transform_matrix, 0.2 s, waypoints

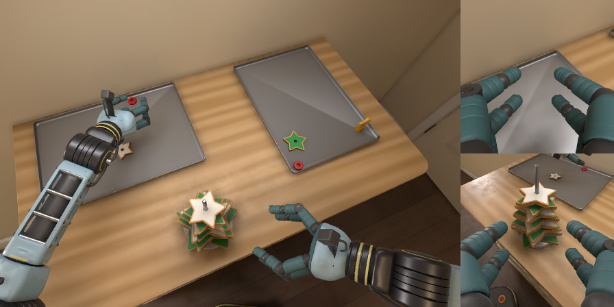R 391 65 179, 27 83 -48, 95 -31 0, 64, tips 19 -40 131, 19 40 131, -19 43 131, -19 -43 131. L 703 428 100, 89 -4 -46, -4 -100 1, 35, tips 19 26 131, 19 -26 131, -19 -26 131, -19 26 131. Base. Camera 302 151 668, 45 1 -89, 9 -100 4
right matrix: 0.151 0.950 0.275 0.391 0.456 -0.313 0.833 0.065 0.877 0.000 -0.480 0.179; gripper: 0.064; thumb: 0.019 -0.040 0.131; index: 0.019 0.040 0.131; middle: -0.019 0.043 0.131; ring: -0.019 -0.043 0.131
left matrix: 0.455 -0.036 0.890 0.703 -0.011 -0.999 -0.035 0.428 0.890 0.006 -0.455 0.100; gripper: 0.035; thumb: 0.019 0.026 0.131; index: 0.019 -0.026 0.131; middle: -0.019 -0.026 0.131; ring: -0.019 0.026 0.131
base: 0.000 0.000 0.000

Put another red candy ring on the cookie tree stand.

right matrix: 0.150 0.950 0.274 0.391 0.455 -0.312 0.834 0.065 0.878 -0.001 -0.479 0.179; ring: -0.019 -0.043 0.132
left matrix: 0.439 0.163 0.884 0.743 0.078 -0.987 0.144 0.454 0.895 0.006 -0.446 0.085; thumb: 0.019 0.025 0.131
